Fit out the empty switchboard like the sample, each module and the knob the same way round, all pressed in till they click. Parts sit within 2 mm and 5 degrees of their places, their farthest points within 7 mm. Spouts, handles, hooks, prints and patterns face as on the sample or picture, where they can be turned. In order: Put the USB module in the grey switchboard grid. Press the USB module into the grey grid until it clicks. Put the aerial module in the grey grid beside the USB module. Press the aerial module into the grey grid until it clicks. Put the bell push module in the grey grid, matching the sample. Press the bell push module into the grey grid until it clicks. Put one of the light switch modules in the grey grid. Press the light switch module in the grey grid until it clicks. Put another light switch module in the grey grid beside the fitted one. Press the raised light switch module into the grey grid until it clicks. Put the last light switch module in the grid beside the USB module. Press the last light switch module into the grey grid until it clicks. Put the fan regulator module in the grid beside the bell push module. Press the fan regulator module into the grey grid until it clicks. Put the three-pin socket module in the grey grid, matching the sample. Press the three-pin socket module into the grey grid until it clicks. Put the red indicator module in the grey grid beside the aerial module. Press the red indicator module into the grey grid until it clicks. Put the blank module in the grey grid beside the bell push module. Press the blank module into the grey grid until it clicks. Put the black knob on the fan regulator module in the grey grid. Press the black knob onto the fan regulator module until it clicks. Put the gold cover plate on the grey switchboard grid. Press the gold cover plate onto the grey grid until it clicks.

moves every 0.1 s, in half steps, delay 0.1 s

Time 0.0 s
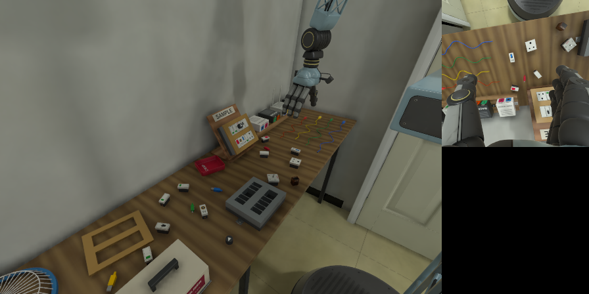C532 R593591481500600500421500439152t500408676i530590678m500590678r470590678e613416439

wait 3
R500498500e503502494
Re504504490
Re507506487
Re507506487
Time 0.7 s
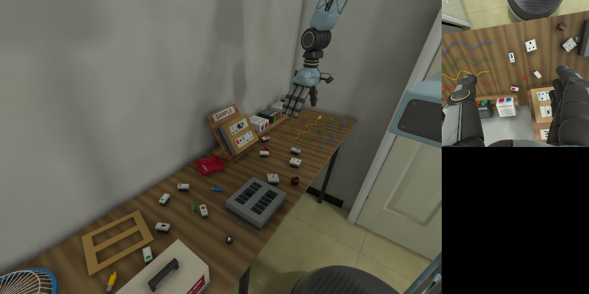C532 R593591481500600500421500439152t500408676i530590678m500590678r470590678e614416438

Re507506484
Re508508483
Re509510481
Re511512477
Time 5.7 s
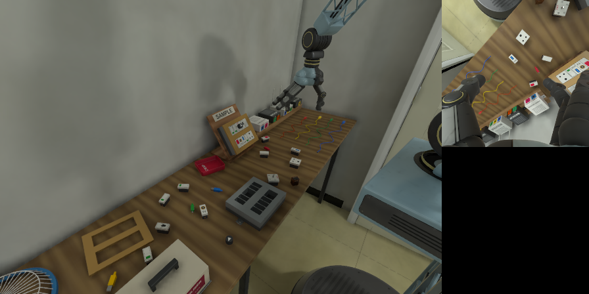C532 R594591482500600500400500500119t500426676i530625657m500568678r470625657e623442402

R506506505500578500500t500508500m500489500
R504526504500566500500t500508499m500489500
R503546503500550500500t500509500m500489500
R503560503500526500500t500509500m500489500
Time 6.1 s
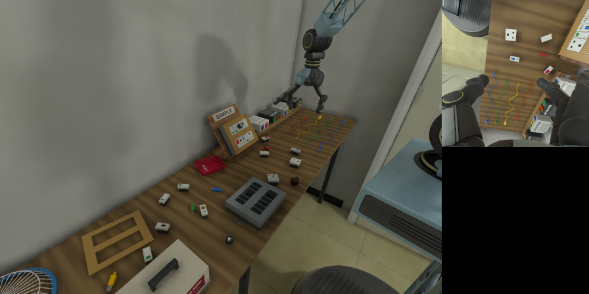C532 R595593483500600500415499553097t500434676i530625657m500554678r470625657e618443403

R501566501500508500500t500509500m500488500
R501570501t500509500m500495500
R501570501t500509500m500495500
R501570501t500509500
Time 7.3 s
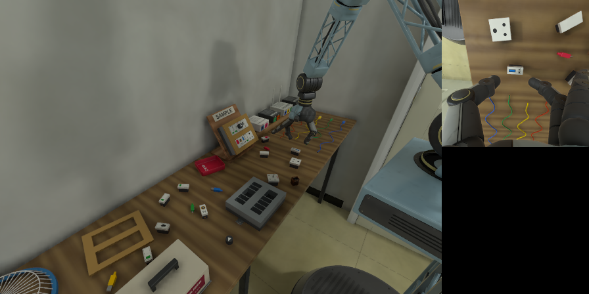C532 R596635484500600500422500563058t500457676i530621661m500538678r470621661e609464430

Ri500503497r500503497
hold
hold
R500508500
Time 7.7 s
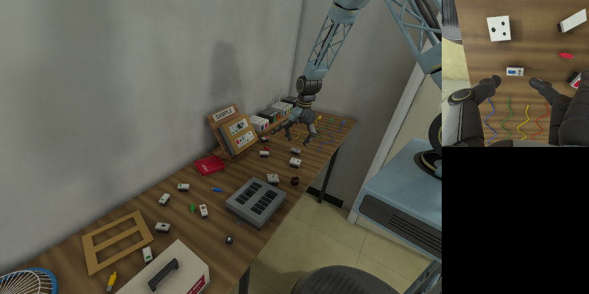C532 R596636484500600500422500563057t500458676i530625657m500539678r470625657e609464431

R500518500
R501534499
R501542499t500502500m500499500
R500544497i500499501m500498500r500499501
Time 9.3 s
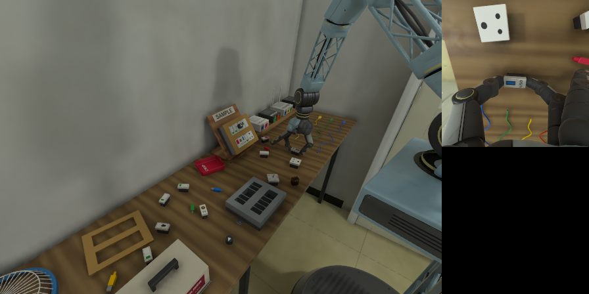C532 R596650484500600500422500563041t500466676i530616664m500530677r470616665e607474440

R496458493500496500500i500495504r500495503
R494444486500488500500t500509498i500496503m500487497r500496503e499458458
R485436475500466500500t500508498i500494504m500488497r500498501e504452449
R475438460499444499500i500497502m500489497e515450449
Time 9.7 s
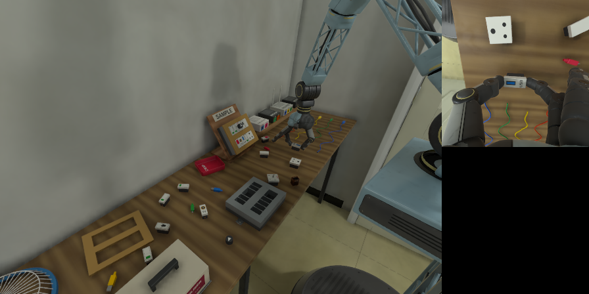C532 R595640482499600500418499557040t500466676i530610669m500530678r470607671e608468434

R465450443499434499500t500507499m500490498e514456450
R457462429500430500500i500499500r500496502e505462453
R452478425500426500500t500506499r500495503
R455488428499422499500i500497501m500491498r500494503
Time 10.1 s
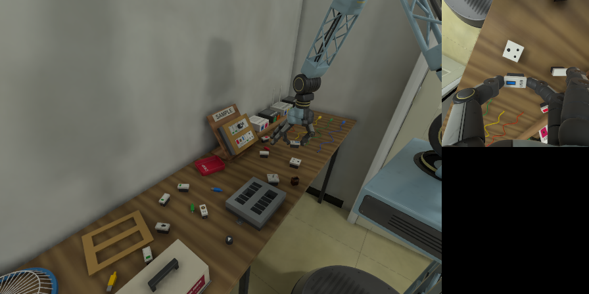C532 R587630469500600501401500512041t500467676i530606671m500531678r470606671e610458423

R454496427497420500500t500504499i500495502m500493498
R449498420499420501500m500494499
R446498411500420500500t500503499i500498501m500495499
R443500409500420500500i500502499r500503498
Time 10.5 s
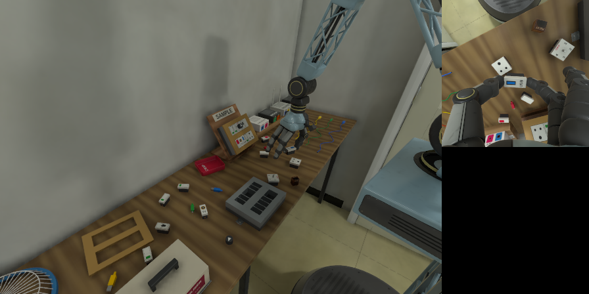C532 R577629453500600500411500454041t500466676i530601673m500531678r470601674e609454418

R442500410499418501500i500504498r500504497
R445500410497418500500i500504498r500504497
R446500411499420499500t500504499i500502499m500493498r500502499
R445500413500420500500t500505499i500499500m500492498r500499501
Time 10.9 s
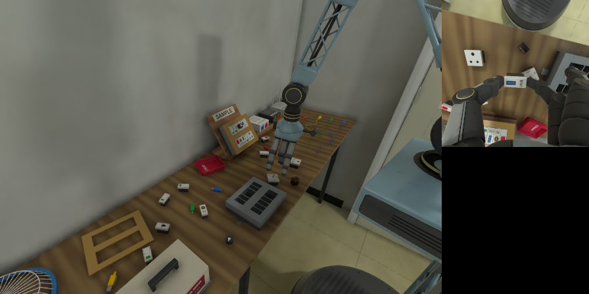C532 R565629434500600500453500412042t500466676i530605671m500531678r470605671e604453412

R445500413499420501500i500497501r500497502
R446500414499420501500i500497502r500496502
R445500413497420500500i500497502
R445500413497420500500r500497501
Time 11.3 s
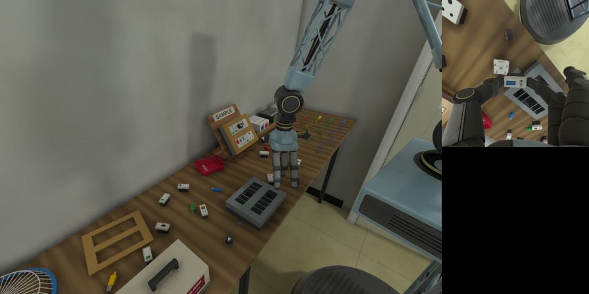C532 R553629415500600501511501401041t500466676i530602673m500531678r470602673e597452407

R451500421499422501500e470506485
R458500431499426501500
R467502445500436500500
R473506458500450500500
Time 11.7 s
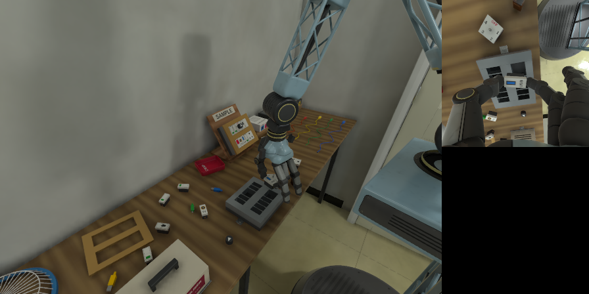C532 R543629399500600500563500422041t500466676i530600674m500531678r470599673e591454404

R473514458499472501500
R473522456
R479524467
R488520481
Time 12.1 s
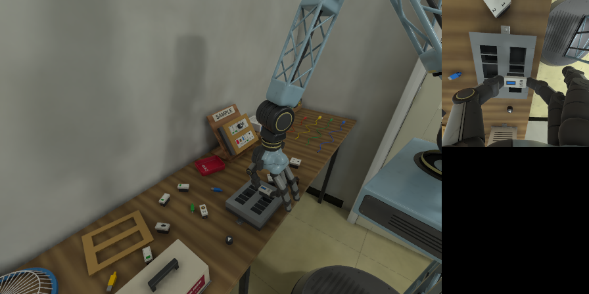C532 R538633390500600500575500434041t500466676i530600674m500531678r470599673e584457403

R496510493
hold
R500500500
hold
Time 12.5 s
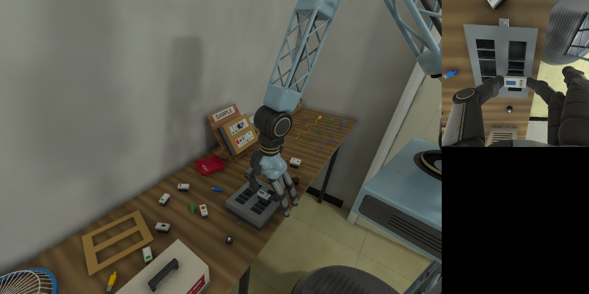C532 R537635388500600500575500434041t500466676i530600674m500531678r470599673e579458401

R501502501
R500506500
R501512499500498500500
R501516499
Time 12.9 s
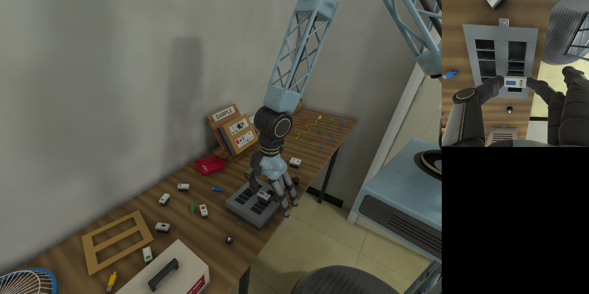C532 R537636388500600500575500434041t500466676i530600674m500531678r470599673e579459401

R501516499
R501514499
R501512501
R500510500
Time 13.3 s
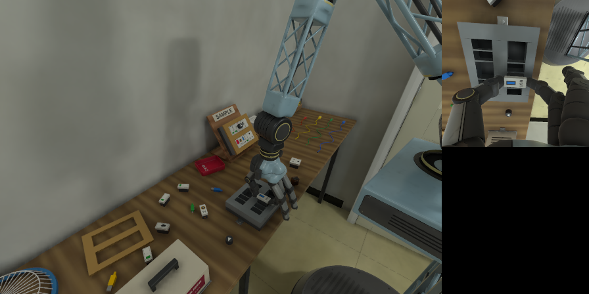C532 R537639388500600500576500435041t500466676i530600674m500531678r470599673e575461400

R500508500
R500506500
hold
hold
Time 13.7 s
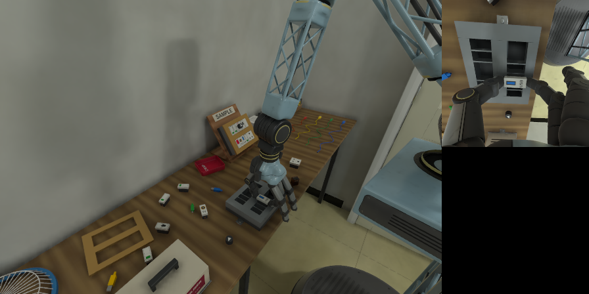C532 R537641388500600500576500435041t500466676i530600674m500531678r470599673e573462400

hold
Rt500503499m500496499
Rt500501500m500499500
Rt500499500m500501500
hold
Rt500498500m500501500
Rt500498500m500501500
Rt500496500m500503500
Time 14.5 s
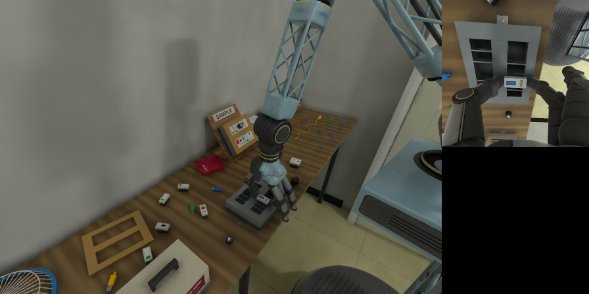C532 R537641388500600500576500435044t500465676i530600674m500533678r470599673e573462400

Rt500497500m500504500
Rm500502500
Ri500511494m500501500r500511494
R500492500i500516490r500518489
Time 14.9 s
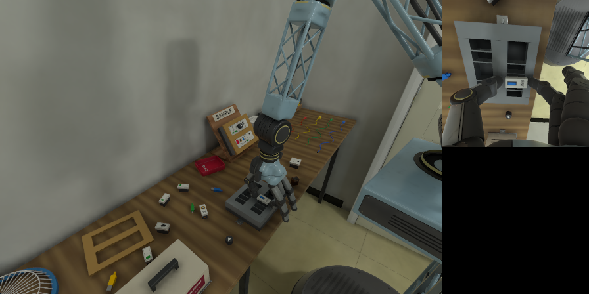C532 R537641388500600500576500435051t500462676i530600674m500536678r470599673e573462400

R500480500i500516489r500518489
R503474500t500503500i500515488m500497500r500516489
R503476500t500505500m500495500
R500480500m500495500
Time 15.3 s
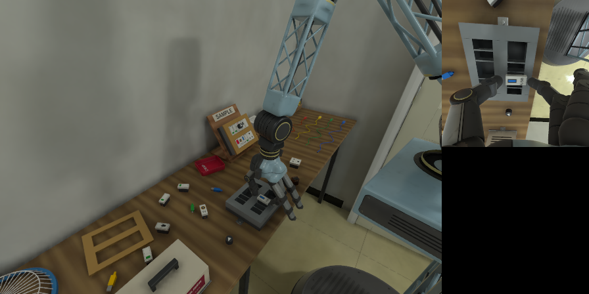C532 R537637388500600500576500435050t500462676i530619662m500535678r470621661e577460400

R500486500t500505500m500495500
R500490500t500505500m500495500
R501492499t500505500m500495500
R500492497t500505500m500495500
